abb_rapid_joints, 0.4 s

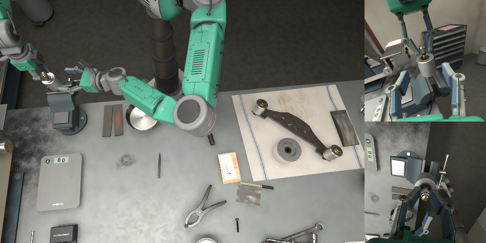R joints 122 -2 47 77 137 64 97, 542 -14 256, -2 -1 -100, -67 -74 2, 19. L joints 86 43 66 124 151 -32 -71, 498 42 234, 60 -78 -20, -79 -61 0, 66. Torso joints 485. Base. Camera 500 662 1010, -24 -24 -94, -72 70 0
T_ROB_R: MoveAbsJ [121.6,-1.9,47.3,76.8,136.7,63.6,96.5], vmax, fine, tool0;
T_ROB_R: g_MoveTo 19.3;
T_ROB_L: MoveAbsJ [85.9,43.2,66.3,123.8,151.1,-32.1,-70.6], vmax, fine, tool0;
T_ROB_L: g_MoveTo 66.3;
Set_torso [485.3];
Set_base [0.0,0.0,0.0];

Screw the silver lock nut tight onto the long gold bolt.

T_ROB_R: MoveAbsJ [121.8,-2.8,45.4,79.7,133.9,59.6,98.7], vmax, fine, tool0;
T_ROB_R: g_MoveTo 0.0;
T_ROB_L: MoveAbsJ [85.9,43.2,66.3,123.9,151.1,-32.1,-70.6], vmax, fine, tool0;
Set_base [-0.1,0.1,0.0];
